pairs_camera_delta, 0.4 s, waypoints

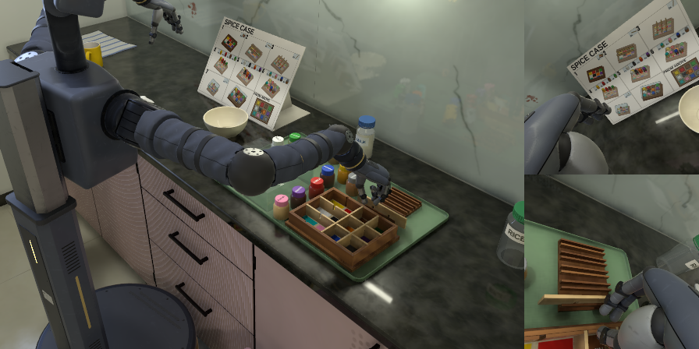R 284 65 1450, 1 85 53, 99 -9 12, 12, tips 15 33 125, 24 60 126, 6 60 125, -10 41 66, -21 39 60. L -301 -437 1732, 0 82 57, -64 44 -63, 96, tips 15 12 123, 21 -106 124, 4 -106 125, -13 -107 122, -28 -104 102. Base. Camera 960, 0 -82 -57

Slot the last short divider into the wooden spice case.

R: position x=+35 y=-4 z=+22 rotation rx=+1.8 ry=-22.8 rz=-14.9 grip=+1 thumb thumb_x=+0 thumb_y=+0 thumb_z=+0 index index_x=+0 index_y=-1 index_z=+0 middle middle_x=+0 middle_y=+0 middle_z=+0 ring ring_x=+0 ring_y=+0 ring_z=+0 little little_x=+0 little_y=+0 little_z=+0 | L: position x=+0 y=+0 z=+0 | base forward=+0 left=+0 turn_left=+0.0
